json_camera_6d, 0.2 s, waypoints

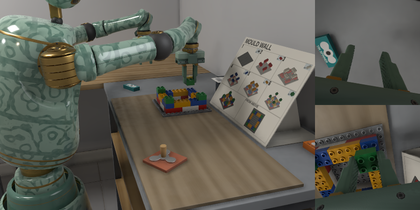R 133 -104 1336, 2 94 34, 98 -9 20, 30. L -59 -217 1617, 4 94 33, 97 -11 20, 41. Base. Camera 459, -3 -94 -34
{"right": {"position": [0.133, -0.104, 1.336], "rotation": [-0.220, -0.324, 0.920, 0.975, -0.094, 0.200], "gripper": 0.030}, "left": {"position": [-0.059, -0.217, 1.617], "rotation": [-0.223, -0.318, 0.922, 0.974, -0.112, 0.197], "gripper": 0.041}, "base": [0.000, 0.000, 0.000]}

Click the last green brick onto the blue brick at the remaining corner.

{"right": {"position": [0.138, -0.097, 1.342], "rotation": [-0.219, -0.325, 0.920, 0.975, -0.105, 0.195], "gripper": 0.001}, "left": {"position": [-0.059, -0.217, 1.616], "rotation": [-0.223, -0.318, 0.922, 0.974, -0.112, 0.197], "gripper": 0.041}, "base": [0.000, 0.000, 0.000]}
